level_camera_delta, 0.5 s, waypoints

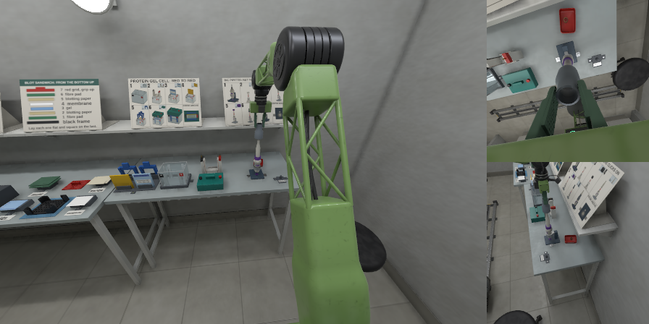R 90 306 894, 0 100 0, 99 0 11, 34. Base. Camera 1448, 0 52 86, 100 0 0

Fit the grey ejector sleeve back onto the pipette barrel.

R500599500500500500486 B500500500
